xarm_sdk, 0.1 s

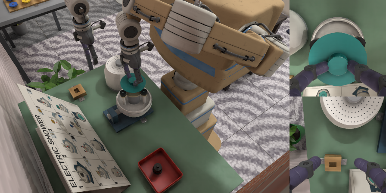R 369 -208 187, 0 0 -100, 1 100 0, 50, tips 0 -34 146, 0 33 147. L 297 -4 196, 0 0 -100, 1 100 0, 25, tips 0 21 145, 0 -20 146. Base. Camera 565 477 831, -33 -49 -80, -83 56 0
right.set_servo_cartesian([369.3, -208.1, 187.1, 179.9, 0.1, 179.5])
right.set_gripper_position(337)
right.move_thumb(0.0, -33.6, 145.9)
right.move_index(0.0, 33.1, 146.8)
left.set_servo_cartesian([296.7, -4.5, 196.1, 179.7, -0.1, 179.7])
left.set_gripper_position(168)
left.move_thumb(0.0, 21.2, 145.3)
left.move_index(0.0, -20.3, 145.8)
base.move(0.0, 0.0, 0.0)

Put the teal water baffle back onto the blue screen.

right.set_servo_cartesian([369.3, -208.2, 187.1, 180.0, 0.1, 179.5])
right.set_gripper_position(340)
right.move_thumb(0.0, -34.0, 145.8)
right.move_index(0.0, 33.2, 146.7)
left.set_servo_cartesian([297.4, -4.5, 193.0, 180.3, 0.0, 179.7])
left.set_gripper_position(68)
left.move_thumb(0.0, 2.7, 138.3)
left.move_index(0.0, 6.3, 134.1)
